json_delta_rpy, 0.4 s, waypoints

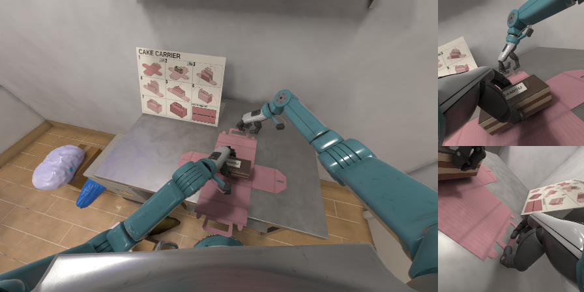R 602 -151 13, 2 3 -100, 29 96 3, 11, tips 17 29 106, 17 65 108, 6 43 74. L 409 -55 51, 12 -41 -91, -93 27 -24, 56, tips 15 -8 124, 21 -80 125, 4 -79 125. Base. Head -2 54. Camera 145 -2 543, 58 -2 -81, -3 -100 0

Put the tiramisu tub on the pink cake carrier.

{"right": {"position": {"x": 0.3, "y": 0.1, "z": -3.0}, "thumb": {"thumb_x": 0.0, "thumb_y": -0.2, "thumb_z": 0.1}, "index": {"index_x": -0.3, "index_y": 0.1, "index_z": 0.0}, "middle": {"middle_x": -0.1, "middle_y": 0.9, "middle_z": -0.2}}, "left": {"position": {"x": 0.4, "y": 0.0, "z": -1.7}, "rotation": {"roll": 0.0, "pitch": 0.0, "yaw": -0.1}, "grip": 0.43, "thumb": {"thumb_x": 1.6, "thumb_y": -22.6, "thumb_z": -2.9}, "index": {"index_x": -0.5, "index_y": 14.8, "index_z": -2.2}, "middle": {"middle_x": 0.2, "middle_y": 7.7, "middle_z": -1.5}}, "base": {"forward": -0.1, "left": -0.2, "turn_left": 0.0}}
